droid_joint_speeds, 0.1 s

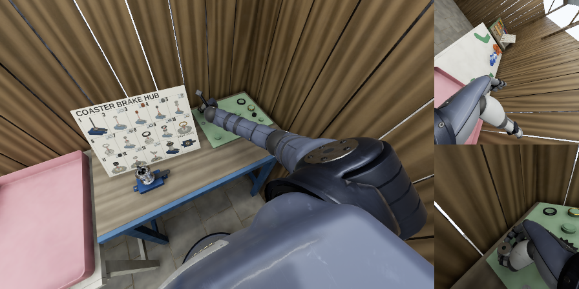R joints 32 33 -38 68 -11 -47 134, 712 -386 911, 74 21 -64, 28 -96 1, 17, tips 14 24 124, 16 68 125, 6 44 69, -10 40 61, -21 39 56. L joints 28 16 24 143 -5 -95 114, 477 443 1338, 100 1 7, -2 -92 40, 96, tips 15 12 123, 21 -106 124, 4 -106 125, -13 -107 122, -28 -104 102. Torso joints 817. Base. Head -36 55. Camera 109 -43 1518, 47 -34 -82, -59 -80 0

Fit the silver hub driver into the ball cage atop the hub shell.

[-0.28, 0.36, 0.08, 1.03, 0.22, -0.57, -0.11, 0.97, 0.000, 0.012, -0.002, 0.002, -0.018, -0.001, 0.000, 0.000, -0.010, 0.001, 0.004, -0.014, -0.004, 0.000, -0.010, -0.02, -0.01, 0.01, 0.01, 0.01, 0.01, 0.00, 0.00, 0.000, 0.000, 0.000, 0.000, 0.000, 0.000, 0.000, 0.000, 0.000, 0.000, 0.000, 0.000, 0.000, 0.000, 0.000, 0.004, 0.000, 0.000, 0.00, 0.00, 0.00]
